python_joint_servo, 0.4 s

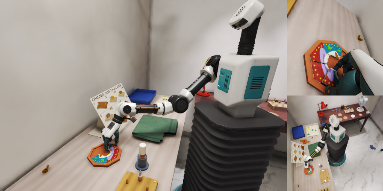R joints 45 -13 51 10 -64 -34, 646 -39 28, 0 0 -100, 78 63 0, 27, tips 15 18 124, 14 75 126, 6 45 64, -10 42 57, -22 41 52. Torso joints 351. Base. Camera 587 684 588, -14 -93 -34, -99 14 4
arm.servo_j([0.789, -0.228, 0.894, 0.183, -1.110, -0.602])
arm.gripper.move(0.027)
arm.move_thumb(0.015, 0.018, 0.124)
arm.move_index(0.014, 0.075, 0.126)
arm.move_middle(0.006, 0.045, 0.064)
arm.move_ring(-0.010, 0.042, 0.057)
arm.move_little(-0.022, 0.041, 0.052)
torso.move(0.351)
base.move(0.000, 0.000, 0.000)

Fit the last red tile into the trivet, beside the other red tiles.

arm.gripper.move(0.032)
arm.move_thumb(0.015, 0.014, 0.124)
arm.move_index(0.014, 0.079, 0.126)
arm.move_middle(0.006, 0.044, 0.068)
arm.move_ring(-0.010, 0.041, 0.060)
arm.move_little(-0.021, 0.040, 0.054)
